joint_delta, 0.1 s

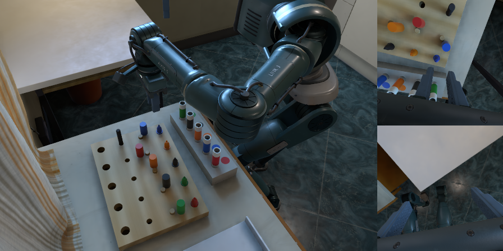R joints 108 51 -90 119 -73 97 -111, 372 -187 222, 0 0 -100, 0 -100 0, 110. L joints 93 54 -89 112 93 -92 80, 421 219 137, -1 0 -100, 36 -93 0, 25. Torso joints 247. Base. Camera 375 849 727, -6 -67 -74, -100 7 1

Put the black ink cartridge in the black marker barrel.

R505498504496507506499500 L517476474391501511414500 T495 B500500500
